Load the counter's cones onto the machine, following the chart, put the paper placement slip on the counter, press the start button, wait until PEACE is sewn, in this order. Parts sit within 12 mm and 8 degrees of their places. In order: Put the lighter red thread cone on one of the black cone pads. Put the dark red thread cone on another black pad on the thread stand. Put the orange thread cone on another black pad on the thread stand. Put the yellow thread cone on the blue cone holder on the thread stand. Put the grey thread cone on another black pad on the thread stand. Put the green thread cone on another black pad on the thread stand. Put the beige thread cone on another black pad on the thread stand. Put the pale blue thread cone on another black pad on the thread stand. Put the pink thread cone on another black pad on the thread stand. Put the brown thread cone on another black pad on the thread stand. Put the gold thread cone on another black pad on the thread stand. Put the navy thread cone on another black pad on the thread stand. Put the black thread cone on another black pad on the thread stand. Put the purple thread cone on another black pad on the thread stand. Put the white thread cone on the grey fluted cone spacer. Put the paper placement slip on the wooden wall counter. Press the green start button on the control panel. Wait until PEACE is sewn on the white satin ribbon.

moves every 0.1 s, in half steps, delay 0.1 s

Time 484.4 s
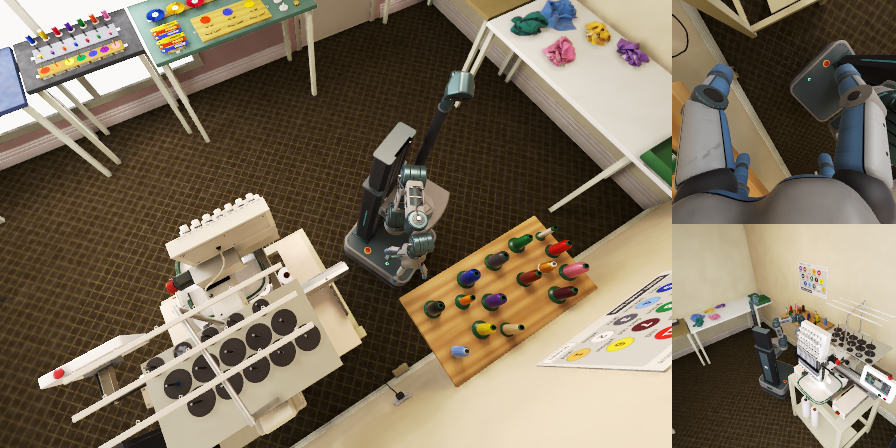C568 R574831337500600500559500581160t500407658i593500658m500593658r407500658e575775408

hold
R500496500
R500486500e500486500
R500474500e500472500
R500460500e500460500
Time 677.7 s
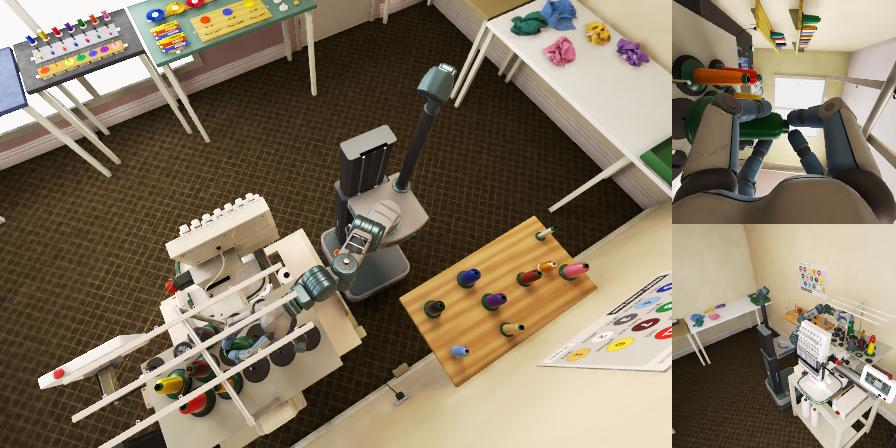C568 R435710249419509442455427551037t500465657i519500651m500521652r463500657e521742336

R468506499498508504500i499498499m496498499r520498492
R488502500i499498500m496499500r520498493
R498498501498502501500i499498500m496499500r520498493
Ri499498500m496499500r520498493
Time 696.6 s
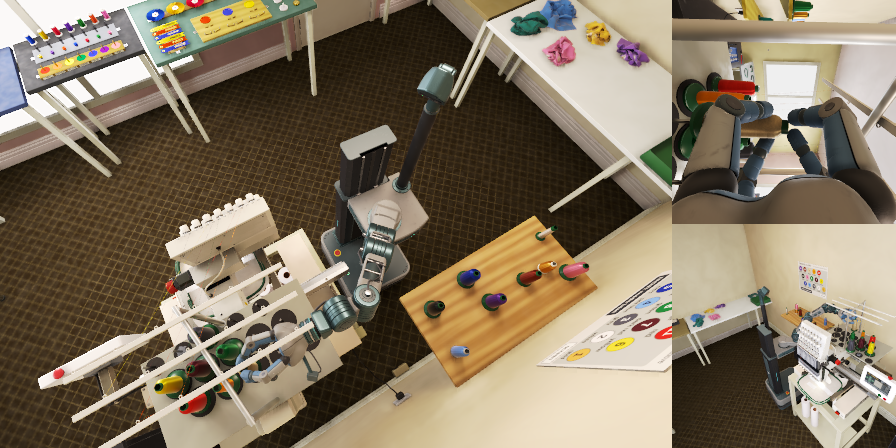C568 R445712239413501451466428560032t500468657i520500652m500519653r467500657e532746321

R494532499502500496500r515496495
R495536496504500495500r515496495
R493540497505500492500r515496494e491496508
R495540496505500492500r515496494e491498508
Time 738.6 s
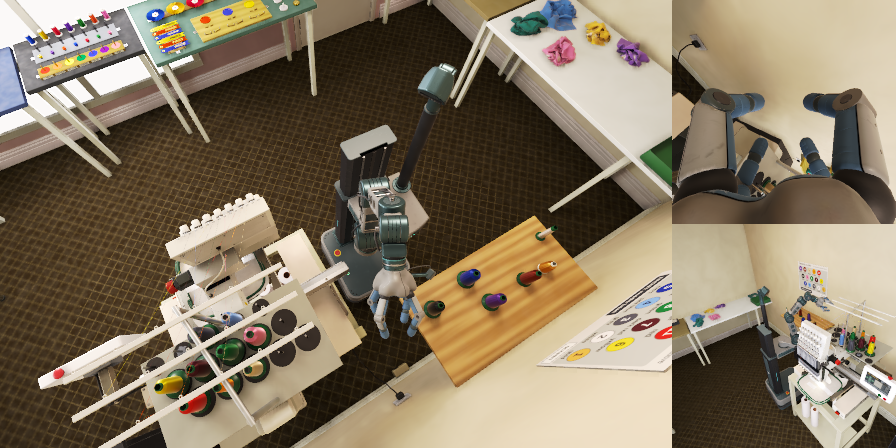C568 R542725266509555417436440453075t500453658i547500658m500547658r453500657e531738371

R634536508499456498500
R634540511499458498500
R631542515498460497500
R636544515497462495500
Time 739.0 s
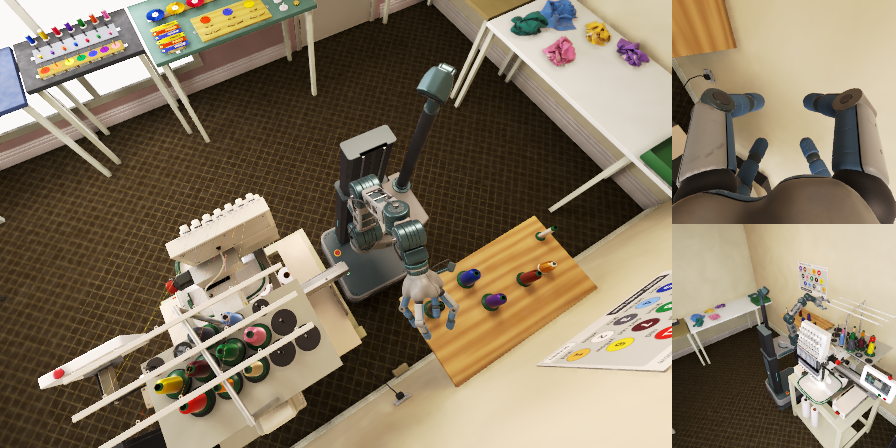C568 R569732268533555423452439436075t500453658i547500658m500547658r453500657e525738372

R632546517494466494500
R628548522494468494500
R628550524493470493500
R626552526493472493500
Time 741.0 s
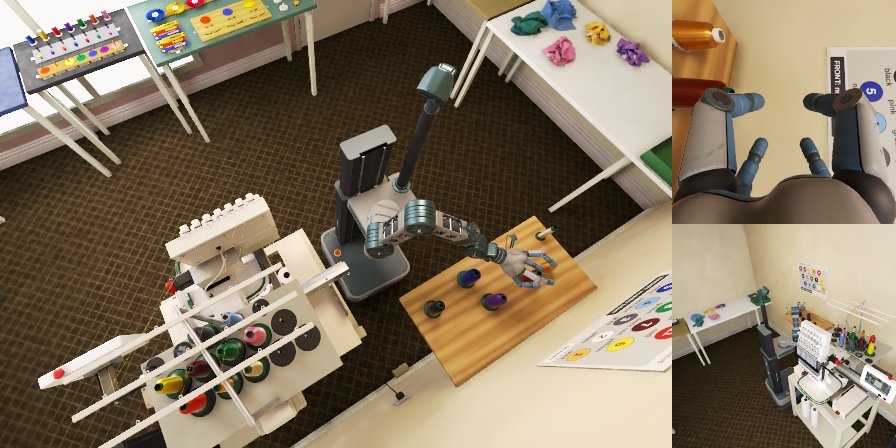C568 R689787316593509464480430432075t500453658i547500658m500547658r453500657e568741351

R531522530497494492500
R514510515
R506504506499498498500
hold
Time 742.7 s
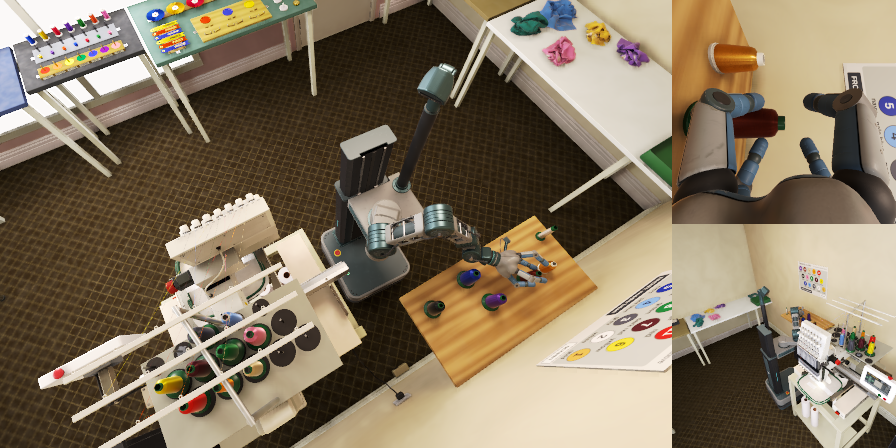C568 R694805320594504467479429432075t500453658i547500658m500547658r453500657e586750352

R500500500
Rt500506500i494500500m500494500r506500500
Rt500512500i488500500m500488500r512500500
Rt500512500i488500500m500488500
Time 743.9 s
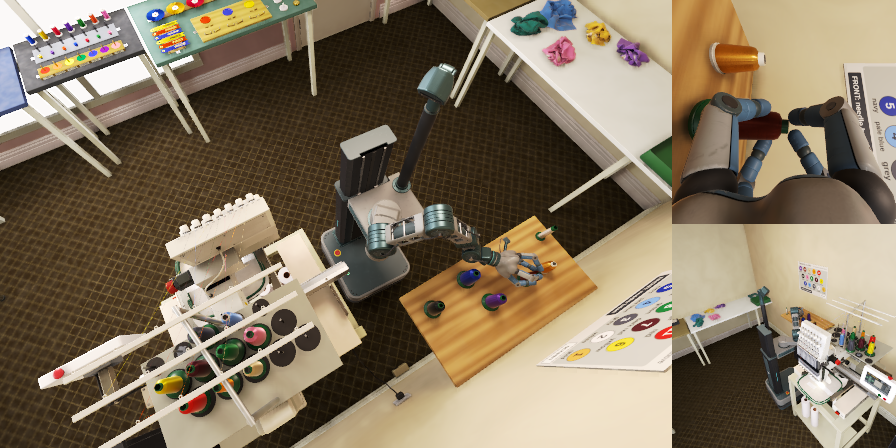C568 R694805320594504467479429432037t500464657i520500651m500520652r462500657e586751352

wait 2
R500492500
R500482500
R500468500
R500458500
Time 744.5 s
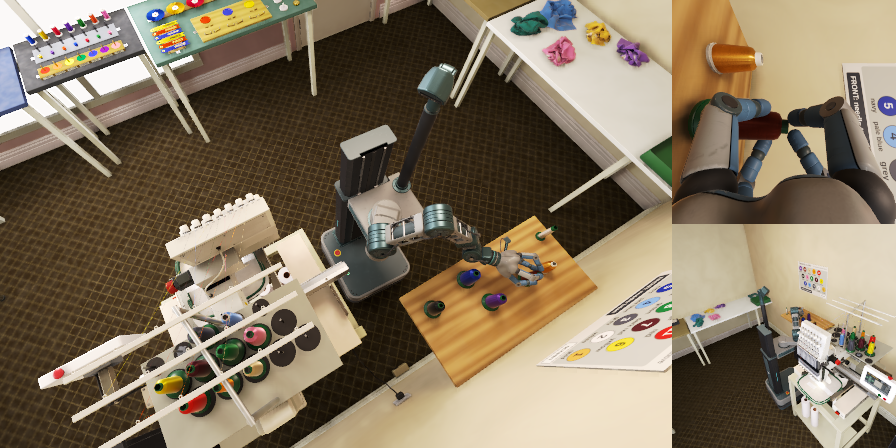C568 R694803320594504467479429432037t500464657i520500651m500520651r462500657e585750352

R500440500
R498428501
R497418499
R499414498
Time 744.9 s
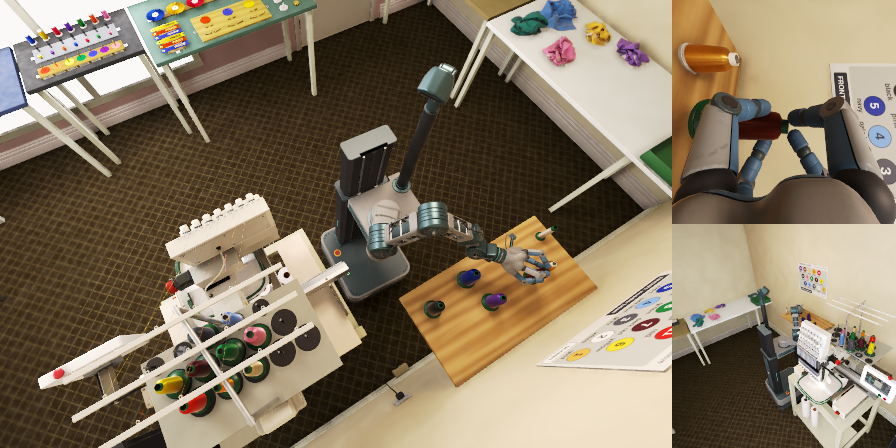C568 R694792320594504467479429432037t500464657i520500651m500520651r462500657e579745351

R500418500
R500426500
R500442500
R500460500
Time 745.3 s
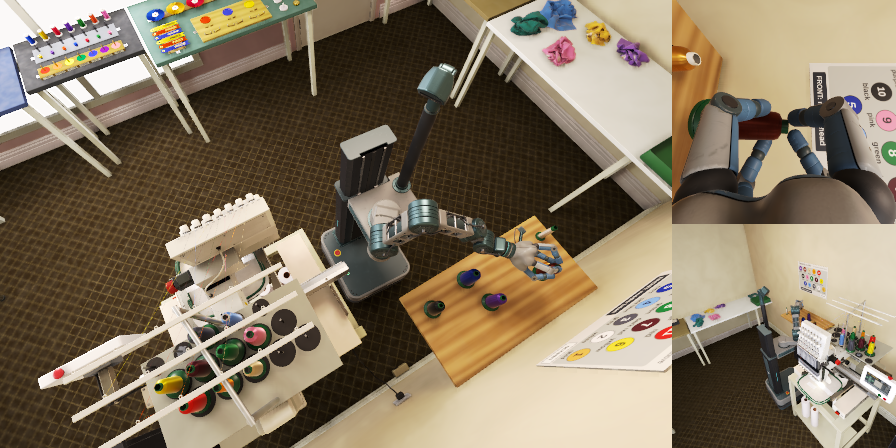C568 R694775320594504467479429432037t500464657i520500651m500520651r462500657e570740351

R500480500
hold
hold
hold
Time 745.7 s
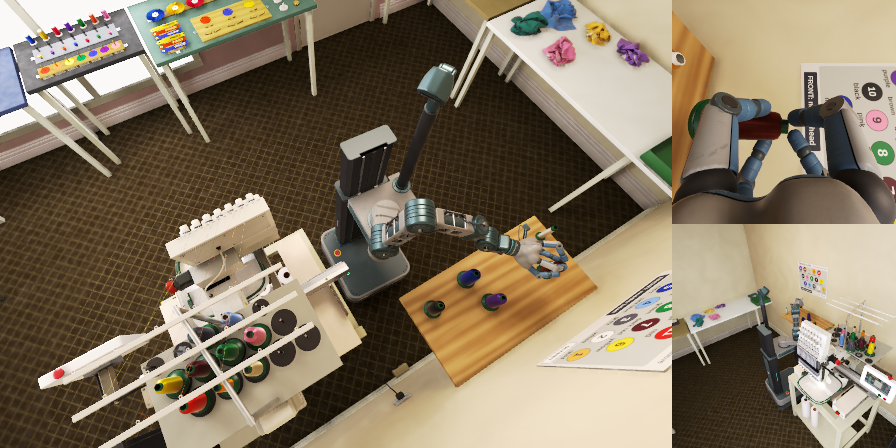C568 R694770320594504467479429432037t500464657i520500651m500520651r462500657e568739351

R489494490500504500500
R478486476501510502500
R459476460502516503500i500500501r519501493
R445470445502520506500r519501493
R428462430502524506500r519501493
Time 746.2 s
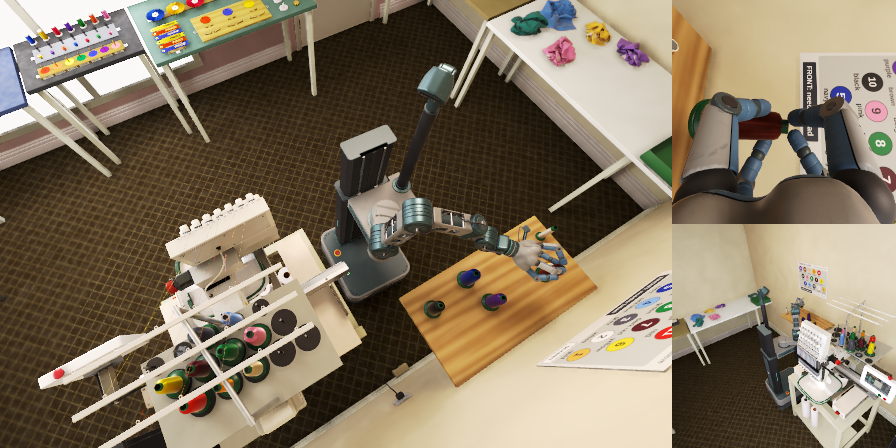C568 R690767316592505461476429433037t500464657i520500651m500520651r462500657e564739351

R419456419503530505500r519501493
R414454415503532505500r519501493
R412456416503532505500r519501493
R408456417502532503500r519501493
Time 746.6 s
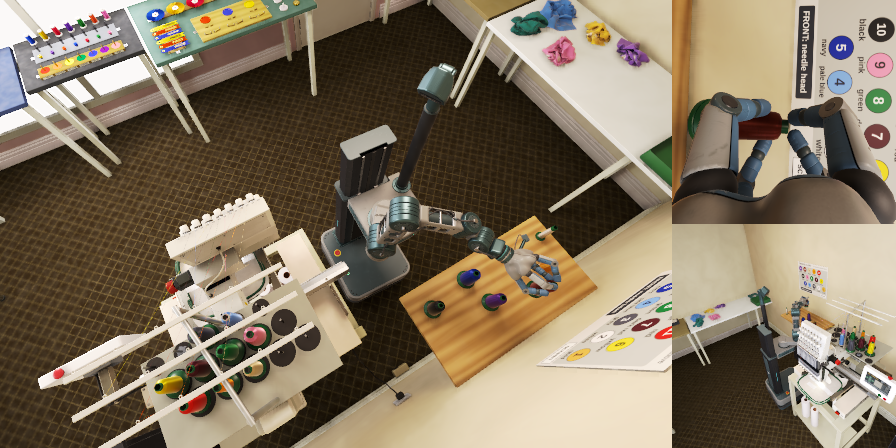C568 R673759299582510444466429438037t500464657i520500652m500520651r462500657e553737352

R405456416501532502500r519502493
R405458419501532502500r519502493
R404460422502532503500r519502493
R402460425501534502500r519502493
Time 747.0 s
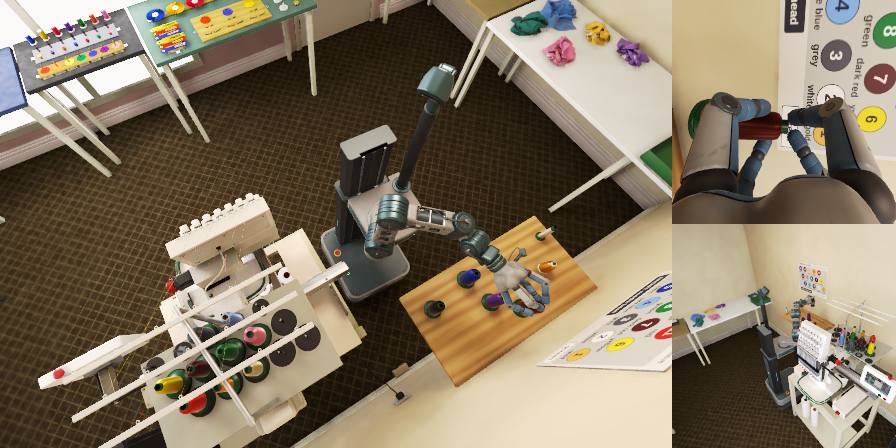C568 R653750281567512427454429446037t500464657i520500652m500520651r462500657e545736353

R398460428501534502500r519502493
R397460433501534502500r519502493
R394462435501534502500r519502493
R392464439501534502500r519502493
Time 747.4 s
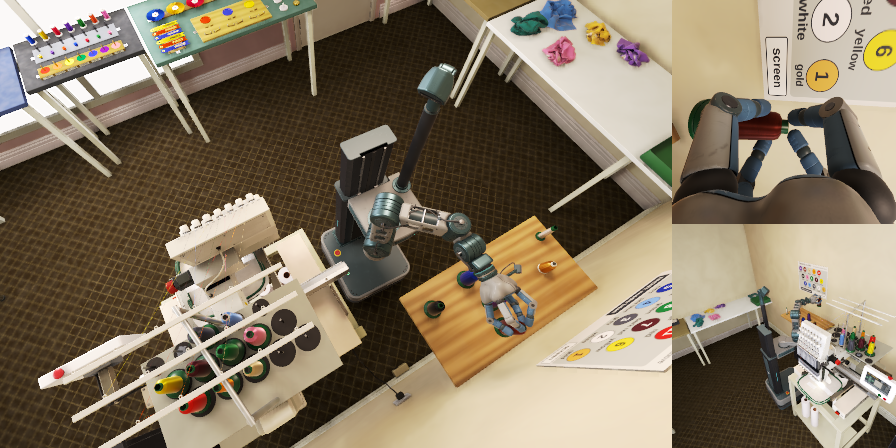C568 R631741265548514413444429458037t500464657i520500652m500520651r462500657e540737355

R388464441500534500500r519502493
R386464445500534500500r519502493
R385466451500534500500r519502493
R384466456500536500500r519502493
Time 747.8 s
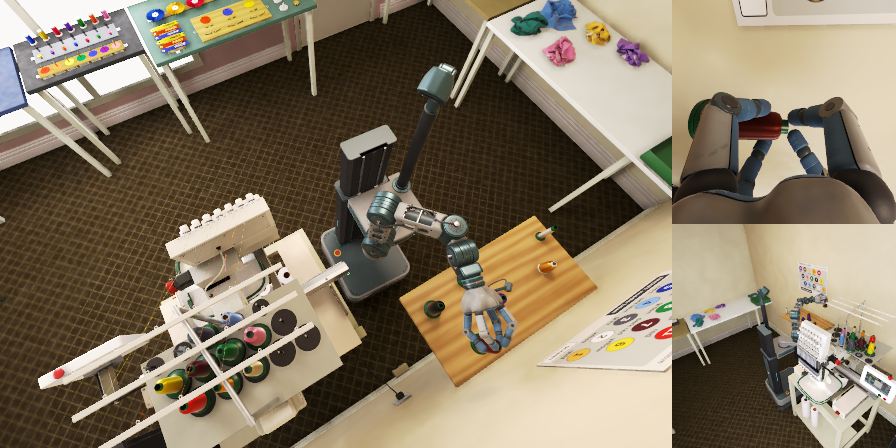C568 R607734252525515404435429472037t500464657i520500652m500520651r462500657e539737356

R382468457500536500500r519502493
R381470463500536500500r519502493
R378470467500536500500r519502493e509500485
R377470472498536501500r520502493
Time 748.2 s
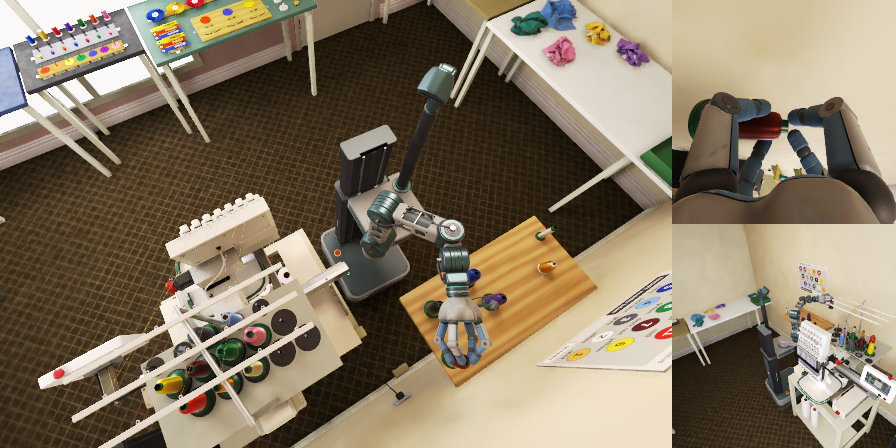C568 R581727243500515401430429489037t500464657i520500652m500520651r462500657e540737355

R373472477498536501500r520502493
R375472481498536501500r520502493
R377474487498538501500r520502493
R371476493498538501500r520502493
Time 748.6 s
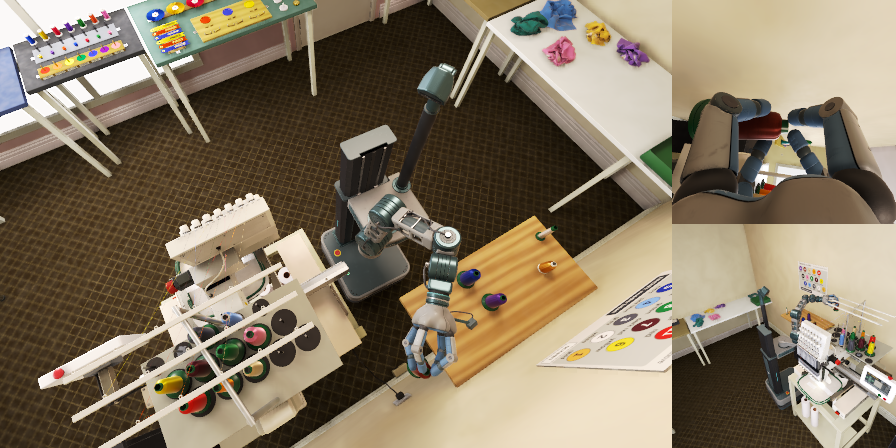C568 R554721238475515404430429507037t500464657i520500652m500520651r462500657e542737352

R374476496498538501500r520502493
R371476500497536502500t500511497r520502493
R372478504498536504500r520503493
R371480510498538504500r520503493
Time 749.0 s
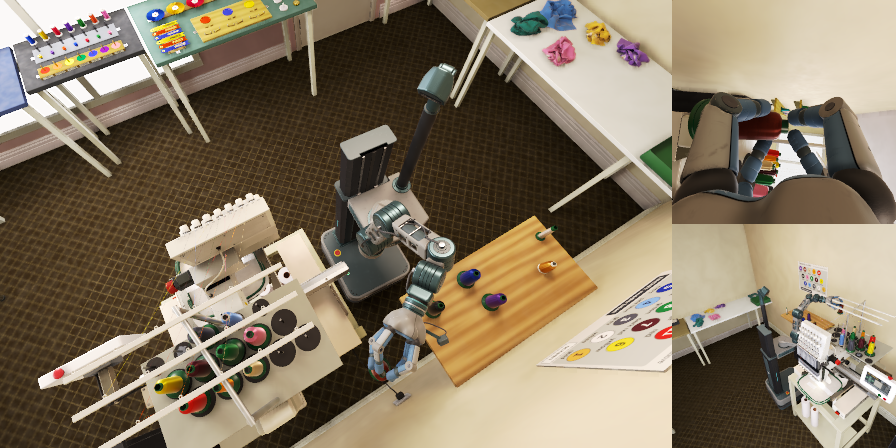C568 R526716237450514414435428526037t500464657i520500652m500520651r462500657e544737347

R373484513498538504500r520503493
R375486517496536505500r520503493
R373488521495534503500r520503493
R373490525497534502500r520503493e481518453
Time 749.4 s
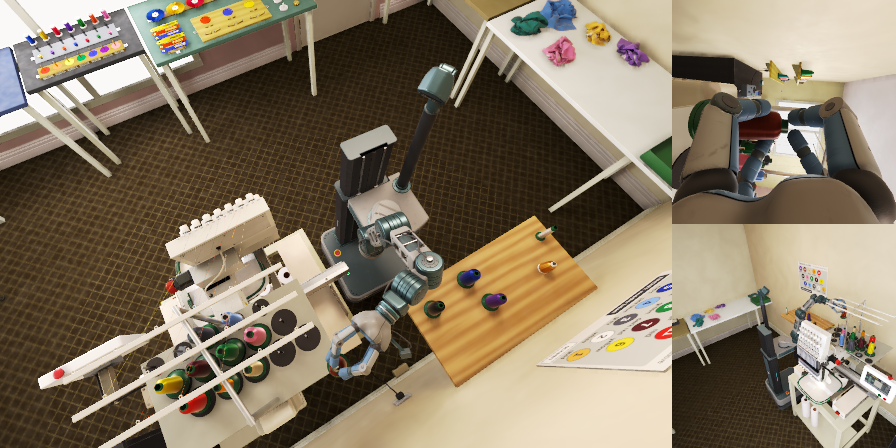C568 R498713240429511430447427543037t500463657i520500652m500520651r462500657e544739339

R378494524498532504500r520503493e477520450
R393498522498528504500r520503493e476518459
R413500520498522504500r520503493e478514469
R437500517498516504500r520503493e482512476
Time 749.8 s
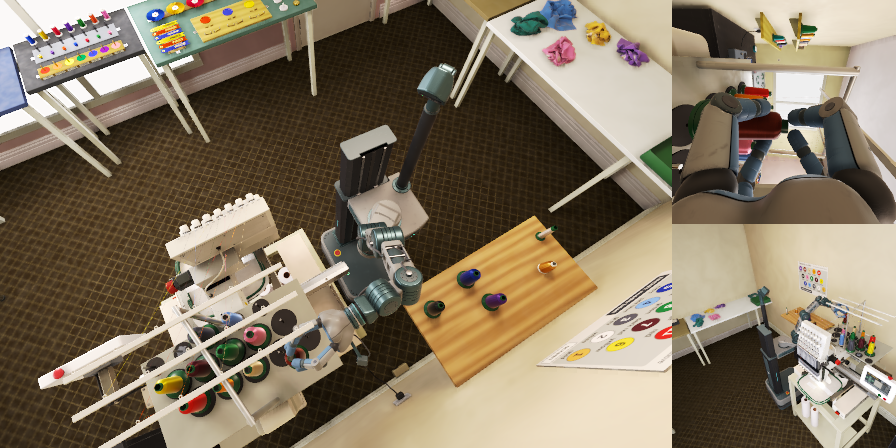C568 R472712246415509448459427555037t500463657i520500652m500520651r462500657e540743329

R457500511498512504500r520503493e486510483
R479500504r520503493
Rr520503493
Rr520503493
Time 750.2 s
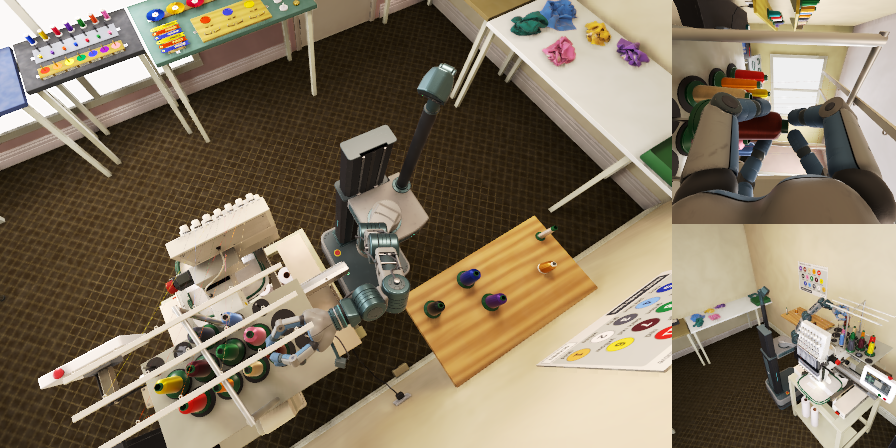C568 R462712249411506456466427559037t500463657i520500652m500520651r462500657e537744325

Rr520503493
Rr520503493
Rr520503493
R500500500r520503493
R500504500r520503493
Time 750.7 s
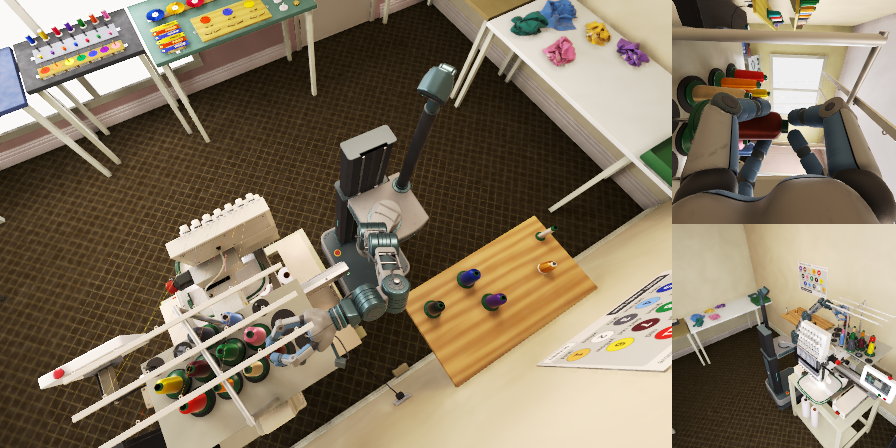C568 R462712249411506456466427559037t500463657i520500652m500520651r462500657e537744325

R500510500r520503493
R498516501502500499500r520503493
R500522500r520503493
R500530500r520503493
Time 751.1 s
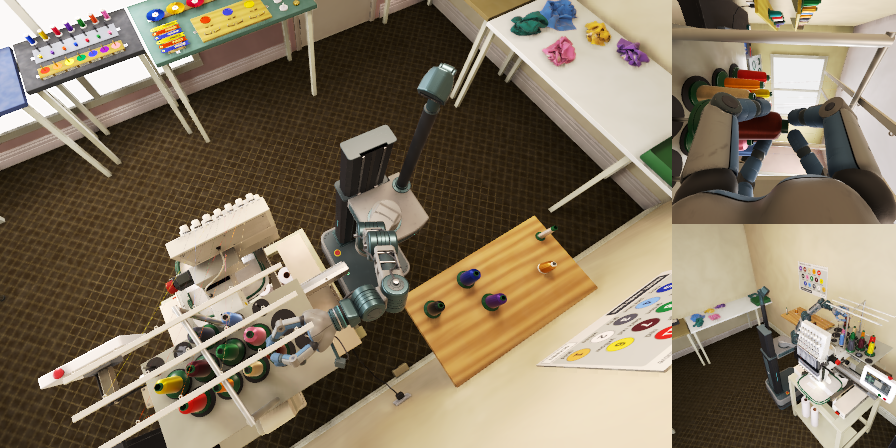C568 R462714249411507456465427559037t500463657i520500652m500520651r462500657e536744327

R501534502r520503493
R498538501r520503493
R498540501r520503493
R500542500r520503493
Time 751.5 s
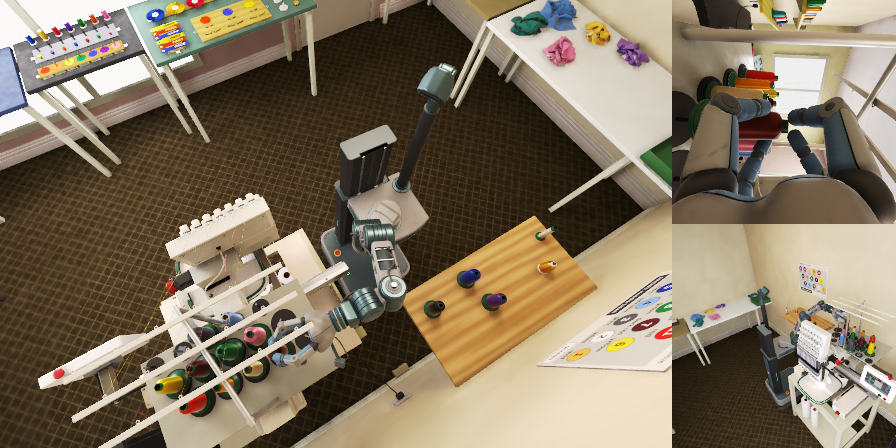C568 R462722248411507456465427559037t500463657i520500652m500520651r462500657e533742332

R500538500r520503493
R500532500r520503493
R500526500r520503493
R501516502r520503493
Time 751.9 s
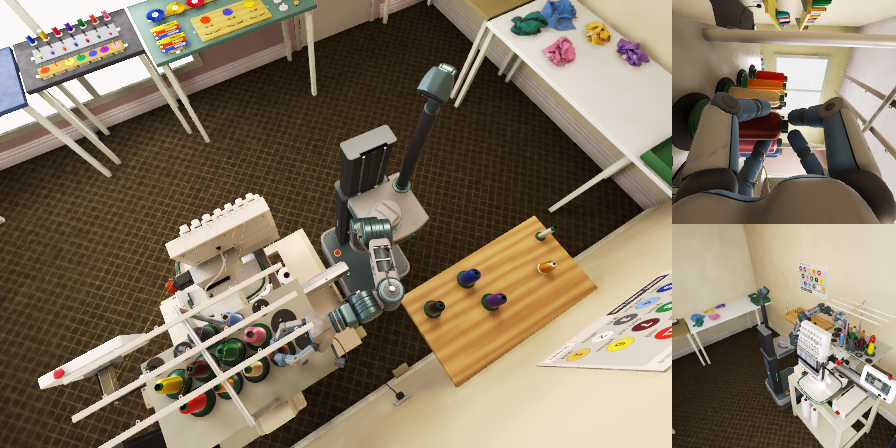C568 R462729248411507456465427559037t500463657i520500652m500520651r462500657e532742336

R501510502r520503493
Rr520503493
Rr520503493
Rr520503493
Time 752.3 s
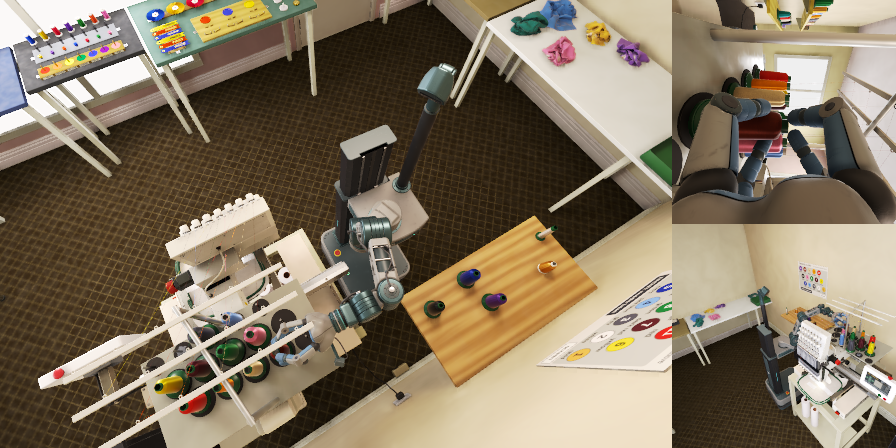C568 R462731249411507456465427559037t500463657i520500652m500520651r462500657e531742337

Rr520504493
Rr520504493
Rt500505498r510502497
Rt500499500r499500500
Rt500498500i502500500m500502500r498500500
Rt500496500i505500501m500505501r496500500
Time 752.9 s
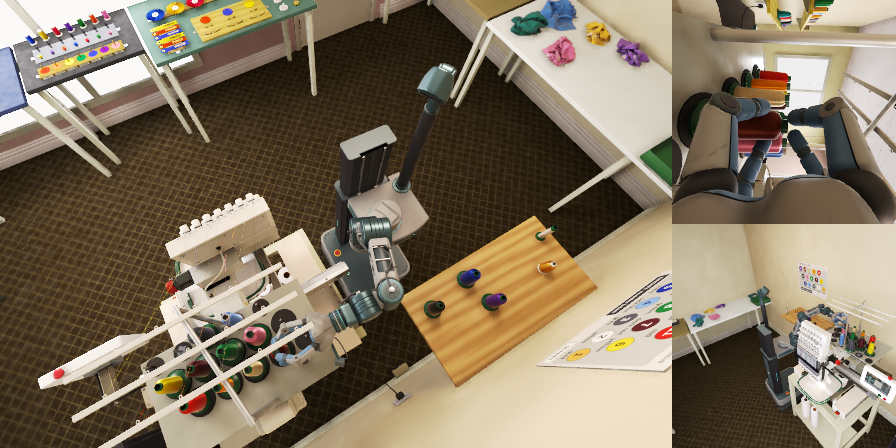C568 R462731249411507456465427559039t500462657i520500652m500520651r461500657e531742337

R499502498t500493500i515500503m500514503r493500500
Rt500492500i518500504m500517505r492500500
Rt500495500i517500504m500517505r495500500
Rt500501500i512500503m500512503r501500500
